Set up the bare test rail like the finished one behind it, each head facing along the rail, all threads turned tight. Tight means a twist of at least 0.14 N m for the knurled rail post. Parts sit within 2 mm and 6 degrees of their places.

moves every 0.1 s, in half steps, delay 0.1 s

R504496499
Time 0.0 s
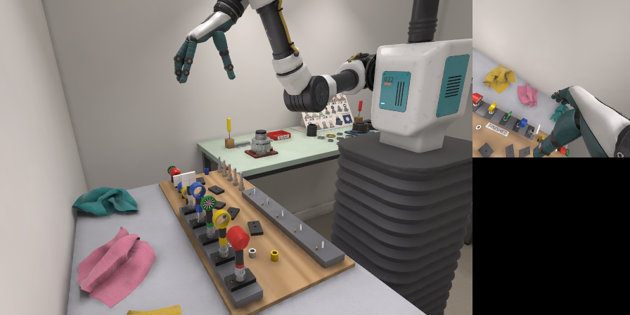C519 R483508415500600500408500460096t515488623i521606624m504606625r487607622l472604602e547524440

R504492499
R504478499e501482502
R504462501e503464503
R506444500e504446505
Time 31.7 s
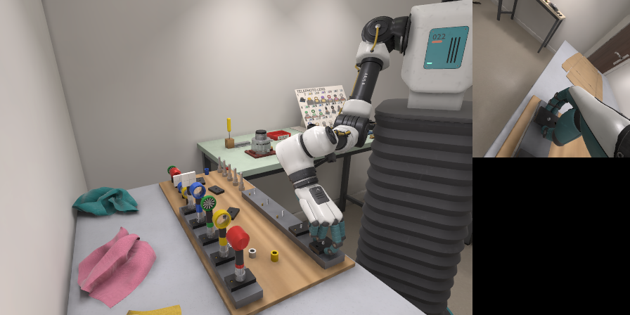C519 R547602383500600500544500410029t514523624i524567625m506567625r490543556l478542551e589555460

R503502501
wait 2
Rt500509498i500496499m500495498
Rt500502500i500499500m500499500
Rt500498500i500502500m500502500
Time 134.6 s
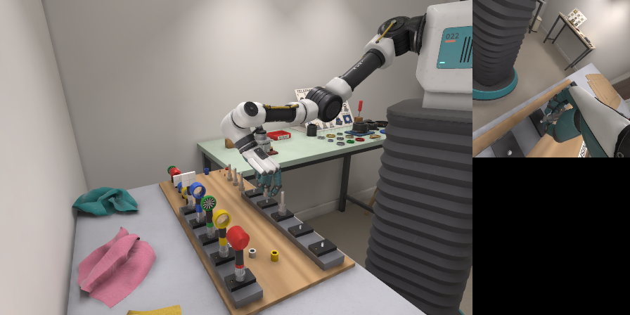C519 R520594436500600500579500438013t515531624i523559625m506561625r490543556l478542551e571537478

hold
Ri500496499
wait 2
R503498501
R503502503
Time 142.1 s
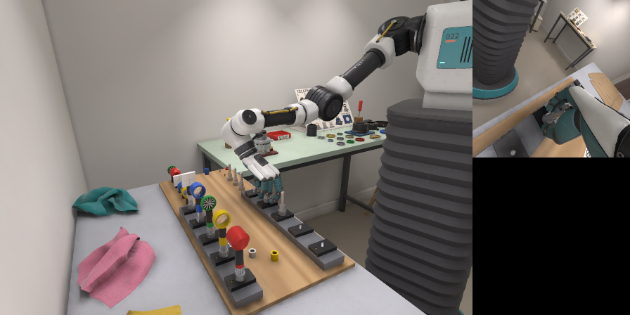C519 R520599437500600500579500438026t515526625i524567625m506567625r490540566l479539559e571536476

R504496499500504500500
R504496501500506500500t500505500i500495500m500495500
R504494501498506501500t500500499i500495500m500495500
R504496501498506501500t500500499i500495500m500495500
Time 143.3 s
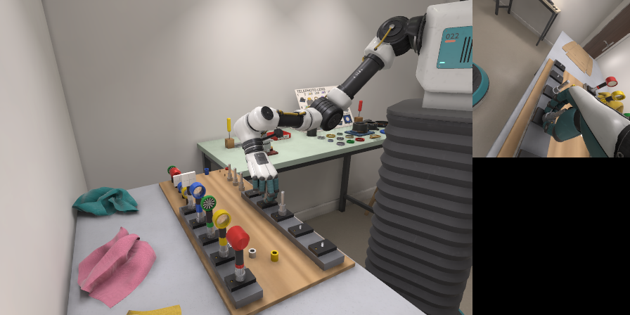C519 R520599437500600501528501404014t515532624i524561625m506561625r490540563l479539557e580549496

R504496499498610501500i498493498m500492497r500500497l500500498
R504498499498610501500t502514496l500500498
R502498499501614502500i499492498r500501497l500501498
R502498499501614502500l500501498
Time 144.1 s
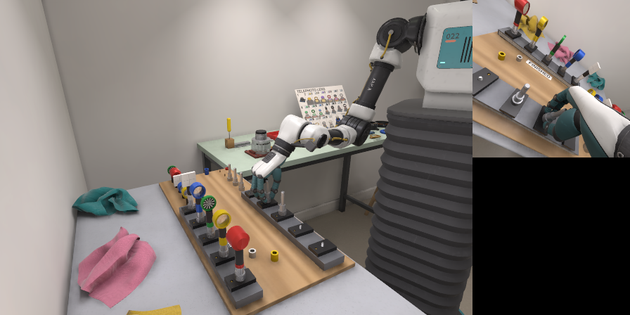C519 R520599437501600499405501468014t514532624i524561625m506561625r490541557l479541552e606565492

R502498499504614501500r500502499
R502496499504616499500
R502496499502614499500
R502498499500616500500
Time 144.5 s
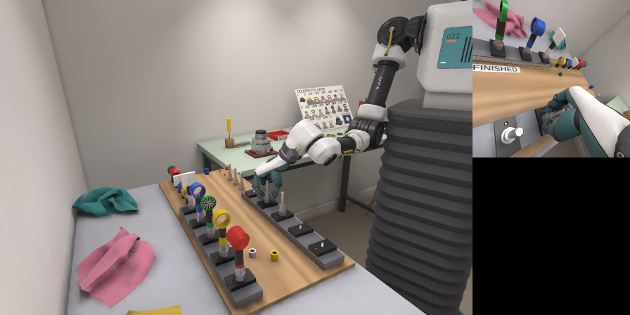C519 R520599437501600499410501543014t515531624i524560625m506560625r490543556l478541551e607561474

R503498501501614502500
R503496501502604499500
R503496501502584499500
R503496501500556500500
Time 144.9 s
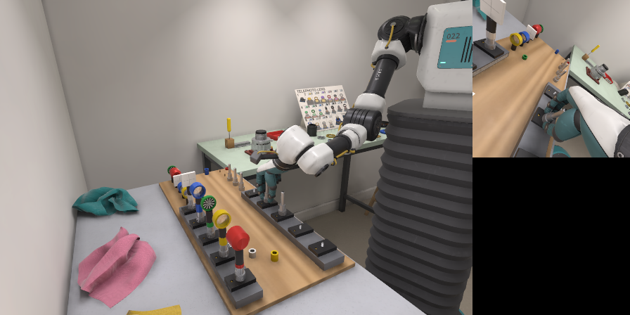C519 R520600437500600500465500594014t515531624i524560625m506560625r490543556l478541551e595549459

R504496501500526500500
hold
R503496501500500500500
R503496501
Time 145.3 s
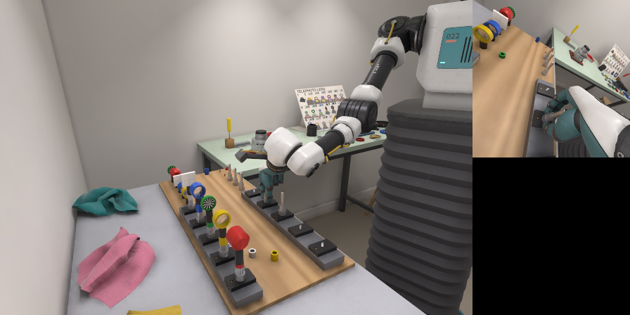C519 R520600437500600500490500599014t515531624i524560625m506560625r490543556l478541551e590542455

R503496501500498500500t502511497i499495498m500496498
R503496501500482500500t501504499i500498499m500499499
R503496501500462500500t500499500i500501500m500501500
R502496499498430501500t500497500i500503500m500503500
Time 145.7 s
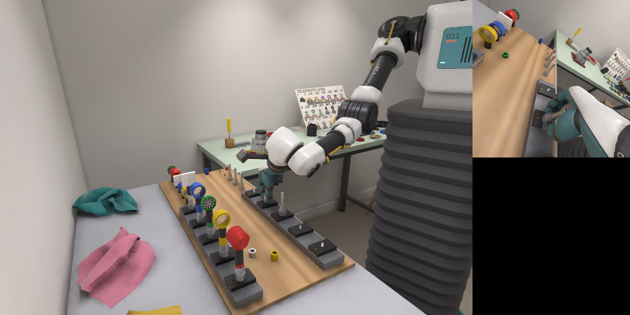C519 R520600437500600500482500598015t516530625i524560625m506560625r490543556l478541551e591543455

R502496499498404501500t499495500i500505500m500505500
R504498499500388500500t499495500i500506500m500507500r500498504l500500503
R504498501501384502500t500498500m500505500r500499504l500499503
R503498501501382502500i499502500m500502500r500498507l501498506
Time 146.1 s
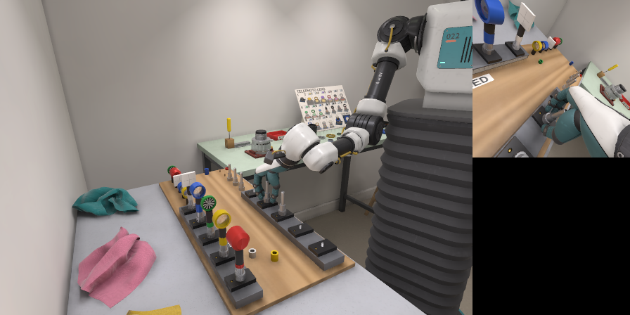C519 R520599437501600500426501567026t515525625i524566625m506566625r490542558l478541552e602556465

R502496499501386502500t500501500l500499504
R502496499500386500500r500500504l500500503
R502496499500384500500r500500502l500500502
R502498499498384501500r500500502
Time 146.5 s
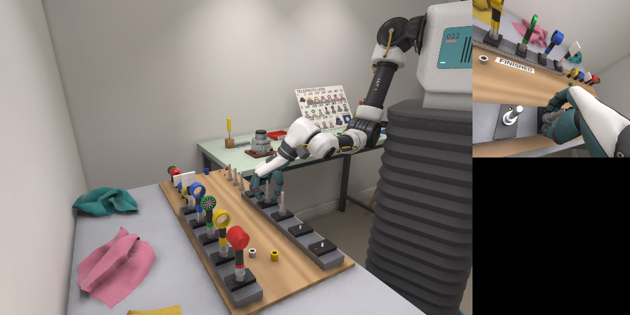C519 R520599437500600501400501495026t515526625i523567625m506567625r490541563l478540557e609564482

R501498497498384501500
R502498499499386498500r500500502l501500501
R502496499499388498500
R501496497499390498500
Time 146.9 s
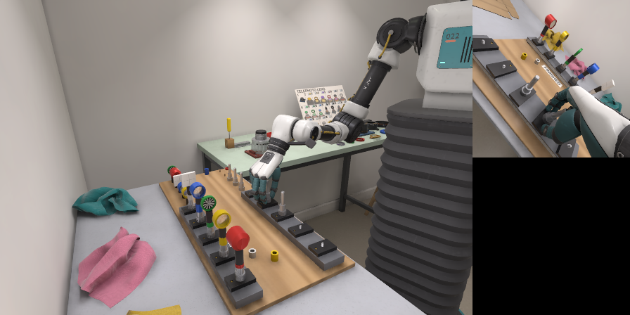C519 R520600437500600501434501425026t515526625i523567625m506567625r490541566l479539559e601563500

R502496499499390498500
R502496499499390498500
R502494499499392496500
R502494499499392496500
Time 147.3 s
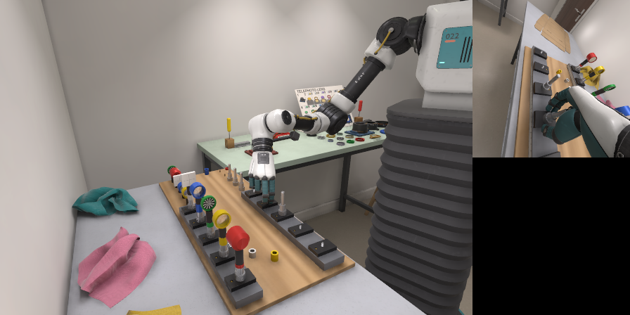C519 R520600437499600501503501400026t515526625i523567625m506567625r490541566l479540559e587554503

R502494499499396498500
R504496499499406498500
R504494499500420500500
R506494500500442500500
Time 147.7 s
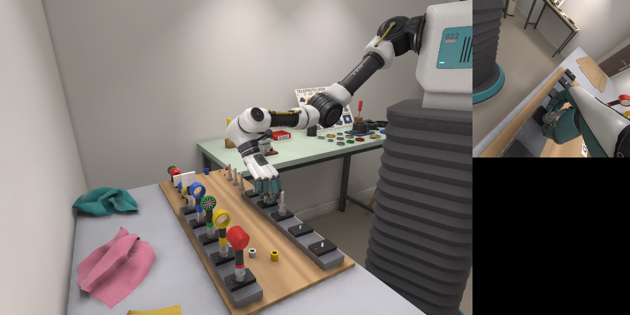C519 R520600437500600500565500424026t515526625i523567625m506567625r490541566l479540559e575543486

R504494501500470500500
hold
hold
hold
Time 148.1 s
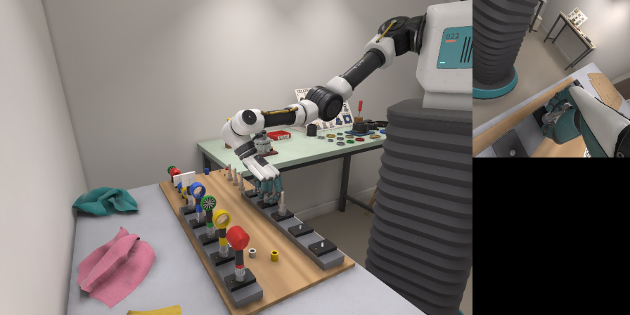C519 R520600437500600500579500438026t515526625i523567625m506567625r490541566l479540559e571536476

Rt500506500i500496500m500496500
R504496501500504500500
Rt500506500i500496500m500496500
R504496501500506500500t500501499i500495500m500495500
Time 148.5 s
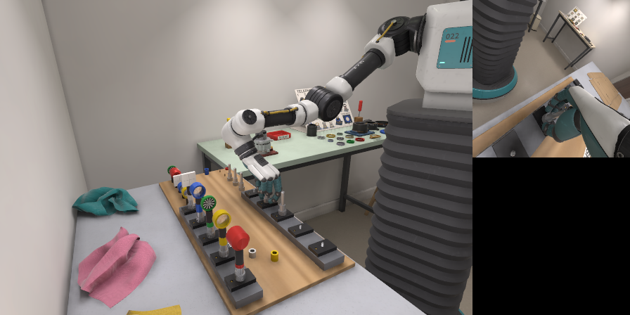C519 R520600437500600500578500437019t515530625i523564625m506564625r490541566l479540559e571536476

R504494501500508500500
R504496501500512500500i500495500m500495500
R503496501501522502500t501504500i500499500m500499500
R503496501501536502500t501510498i500498499m500498499r500500499l500500499
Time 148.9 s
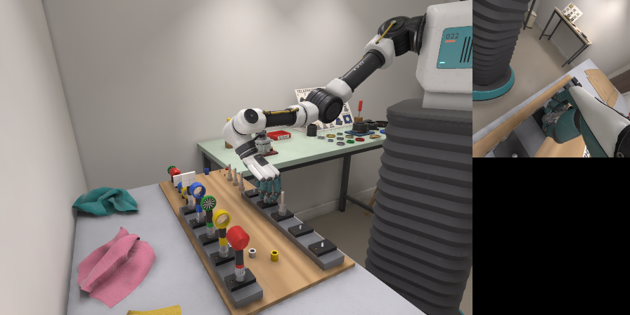C519 R520599436500600500573500432017t515528624i524560626m506560626r490541566l479540559e572538479

R503498501500560500500t502515496i499495498m500496497r500500497l500500497
R503496501500582500500t502513496m499495497
R504496501500598500500t502513496i499494498m499494497r500500497
R504496499500606500500t502513496i498493497m499493497r500500497l501501498
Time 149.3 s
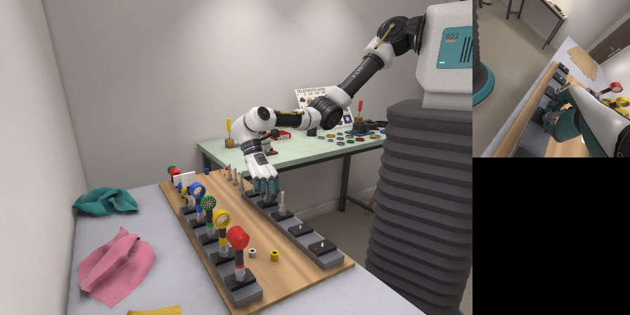C519 R520600437500600501536501407014t514532624i524561626m506561625r490541563l479540557e577547491

R504496499498608501500l501501498
R504496499498608501500r500500497l500501498
R504496499498608501500i499493498r500500497l500500498
R501496497500610500500
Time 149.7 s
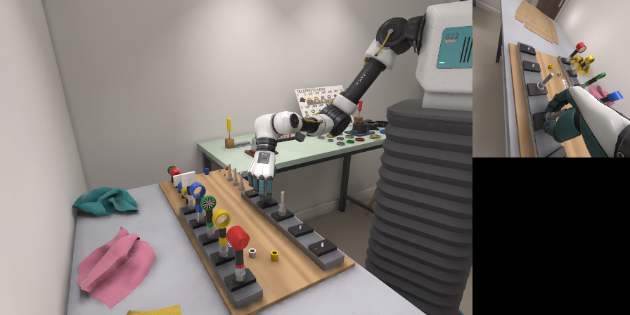C519 R520600437500600500473500404014t514532624i523561625m506561625r490541561l479541554e590557505

R501496497501614502500r500501497l500500498
R502496499503616501500
R502496499503616501500
R502496499502614499500r499501499l500501499
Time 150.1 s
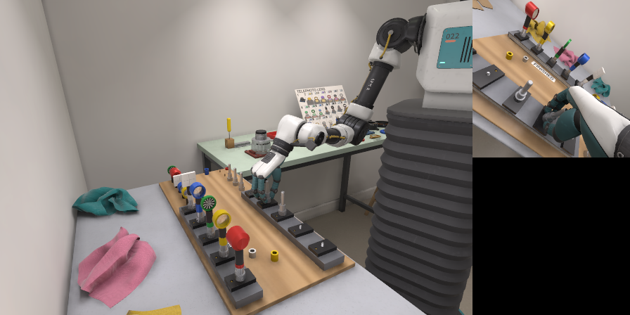C519 R520600437501600499414500450014t514532624i524561625m506561625r490541557l479541552e604564496

R502496499503614501500
R502496499503614501500
R502496499502616499500
R502496499502614499500
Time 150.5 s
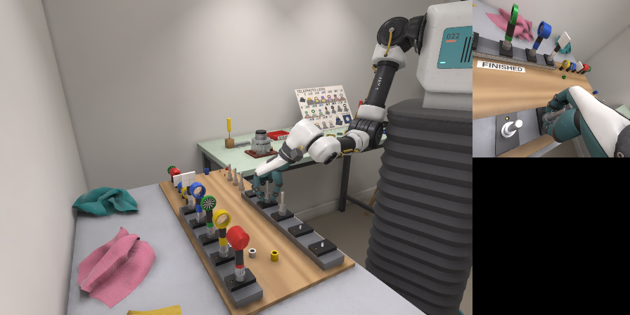C519 R520600437500600499406500535014t515532624i524561625m506560625r490542557l478542551e608563478

R502496499502612499500
R502496499502614499500
R503496501500604500500
R503494501500584500500
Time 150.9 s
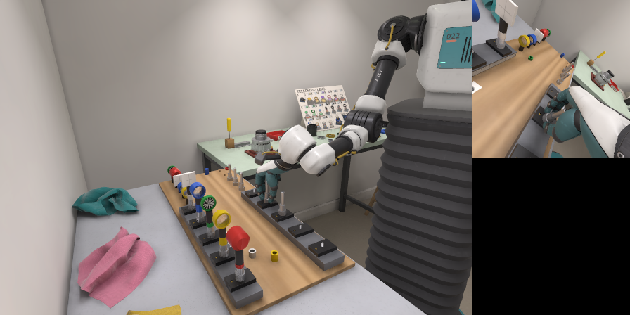C519 R520600437500600500458500591014t515532624i524561625m506560625r490542557l478542551e599552462

R503494503500556500500
R503494503500528500500
hold
hold
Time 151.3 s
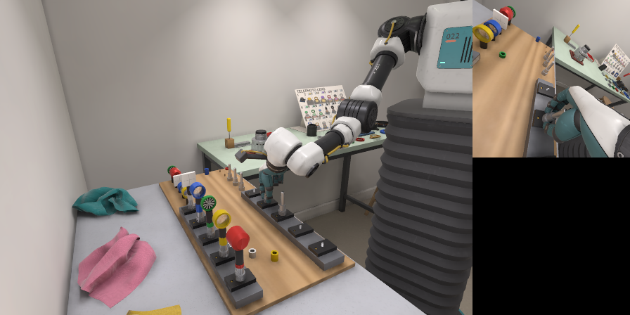C519 R520600437500600500490500600014t515531624i524560625m506560625r490542557l478542551e590543455

R503496501500482500500t502510497i499495498m500496498r500501499
R502496499500460500500t500504499i500498499m500499499
R502496499500426500500t500499500i500501500m500501500r500499500
R502496499500400500500t499497500i500503500m500504500r500499500
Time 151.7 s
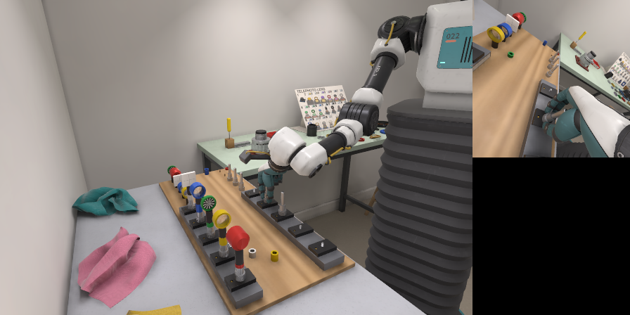C519 R520600437501600500473500596015t515531624i524561625m506560624r490543556l478542551e592545457

R502496499501386502500t499496500i500504500m500504500
R504496499499384503500m500504500
R502498499500384500500i500503500m500503500r500500502l500499501
R503498501500384500500i500502500m500502500l500499504
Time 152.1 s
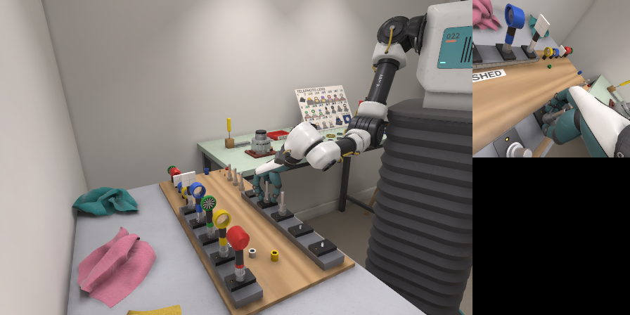C519 R520600437500600500414501551023t514527624i524565625m506565625r490542556l478542551e605559469

R502498499500384500500t501500500i500502500m501502500r500499506l500499503
R502496499498384501500r500499504l501499506
R502496499498384501500l501499504
R504496499498386501500r500500502l501499504
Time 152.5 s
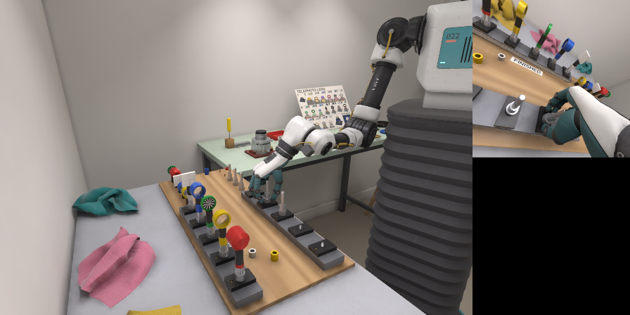C519 R520599437500600501403500474025t515526624i524567625m506567625r490541562l478540556e608565487

R504498499500386500500r500500502
R502498499499390498500r500500502
R502496499499392498500r500500502l500500501
R502496499499390498500r500500502
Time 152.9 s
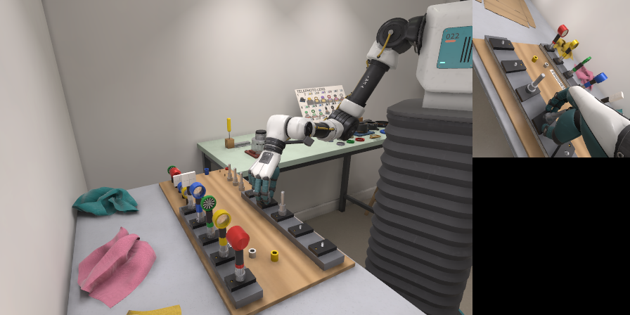C519 R520600437499600501449501414025t515526624i524567625m507567625r490540564l479539559e597561502

R502496499499390498500r500500502
R502496499499390496500
R502496499499392496500
R501496497499396498500
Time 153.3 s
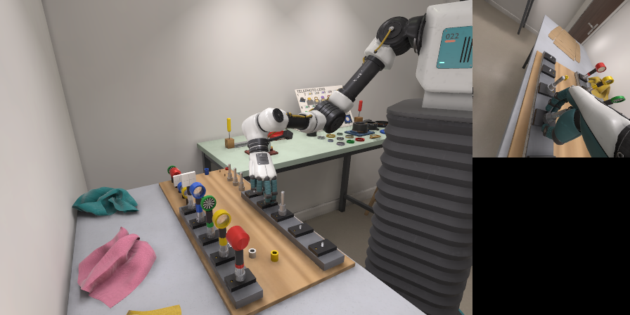C519 R520600437499600501522501402025t515526624i524567625m507567625r490540566l479539560e583552499

R504494499499404498500
R506494498499420498500
R506494500500444500500
R506494500500470500500
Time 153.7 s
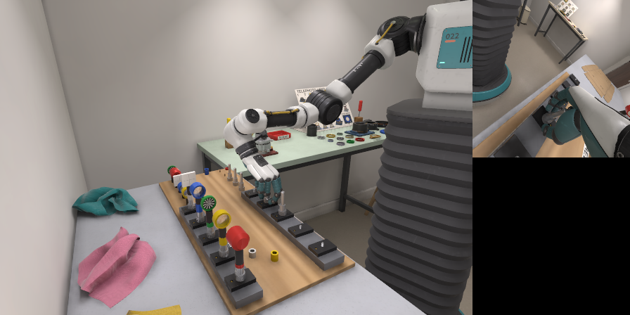C519 R520600436500600500570500429025t515526624i524567625m507567625r490540566l479539560e572540481

hold
hold
hold
R503496501501502502500t500504500i500496500m500497500
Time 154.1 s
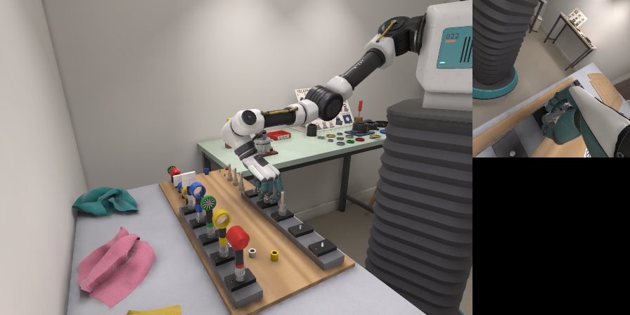C519 R520600436500600500579500439025t515526624i524567625m507567625r490540566l479539560e571535476

R503496501501504502500
R503496501500506500500t500504500i500496500m500496500
R504494501500506500500t500501500i500496500m500496500
R504496501500508500500t500499500i500496500m500496501
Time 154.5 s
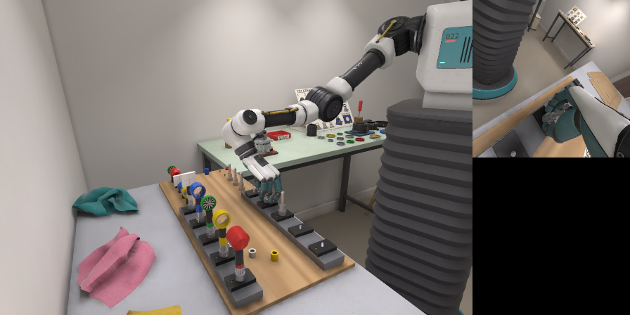C519 R520600437500600500577500436019t515529624i524563625m507564625r490540566l479539560e571536477

R504496501500510500500i500496500m500496501
R503496501500522500500i500495500m500496500
R503496501500536500500t500504499i499499500m500499499
R501498502501562502500t501510498i499497499m499497498r500500498l500500498
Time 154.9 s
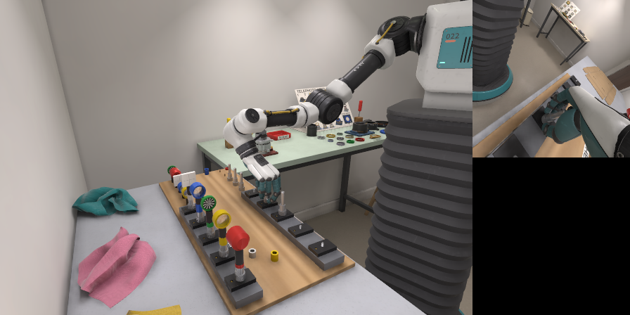C519 R520600436500600500570500428017t515528624i525560626m507560626r490540566l479539560e572539480

R501498502500584500500t501514496i498495497m499495497r500500497l501500497
R503496501500598500500t502514496i498493497m499494497
R504496501498604501500i498492497m500493497r500500497l501501497
R504496499498608501500t502512497i499491497r500500497
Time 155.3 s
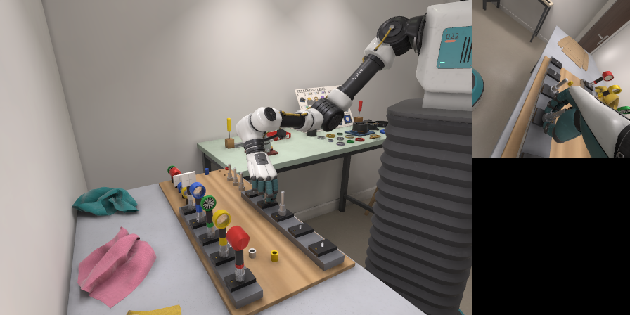C519 R520600437500600501520501402014t514531624i524561625m506560625r490540563l479539557e580549496

R504496499498610501500l500500498
R504496499500610500500r500500497l500500498
R504496499501612502500
R504498499501614502500r500501497l500501498
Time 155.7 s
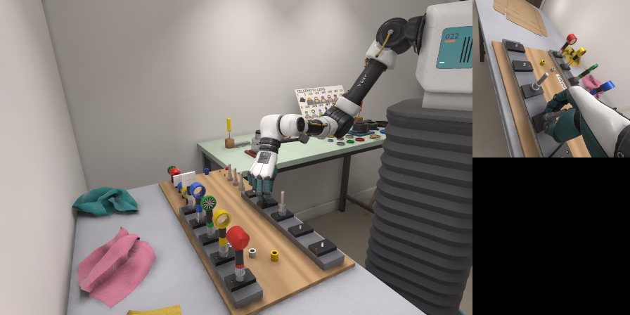C519 R520600437501600500448500415014t514531624i525560625m506560625r490540560l479540554e593559504

R502498499501616502500
R502496499502614499500
R502496499502616499500r500501498l500501498
R502498499503614501500
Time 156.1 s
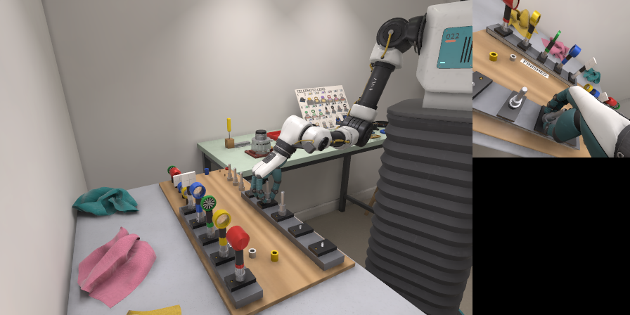C519 R520600437501600499405500468014t514531624i525560625m506560625r490541558l479541553e606565492

R504496499503616501500
R504496499504614499500t503513496i498493498r499502499
R501498497504614499500
R502496499502616499500
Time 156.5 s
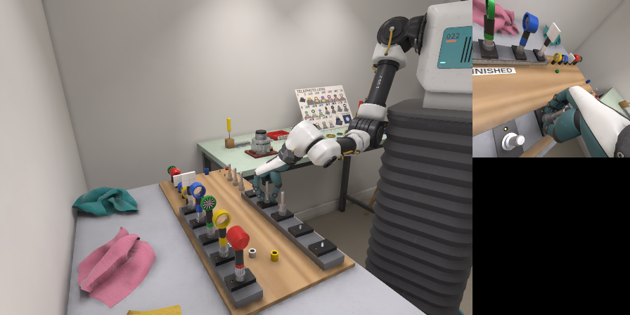C519 R520600437500600499414501552014t514531624i524560625m506560625r490543556l478542551e607561474

R504496499502614499500
R504496499502604499500
R504496499504586499500
R504494499502556499500
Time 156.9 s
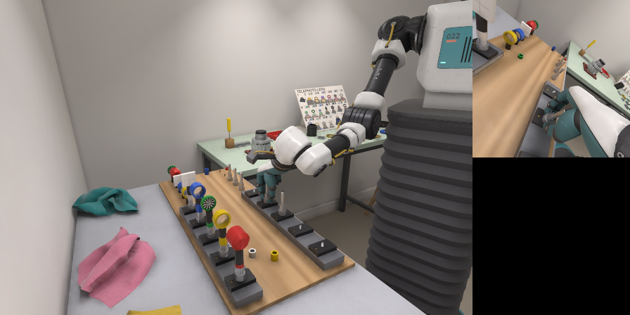C519 R520600437499600499465501594014t514531624i524559625m506560625r490543556l478542551e595549459

R504494501501528497500
hold
hold
hold
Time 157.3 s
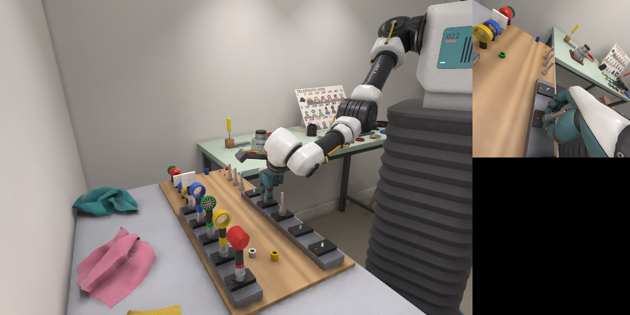C519 R520600437500600500490500599014t514531624i524560625m506559625r490543556l478542551e590542455

hold
Rt503514496m500495498
R501496497
hold
hold
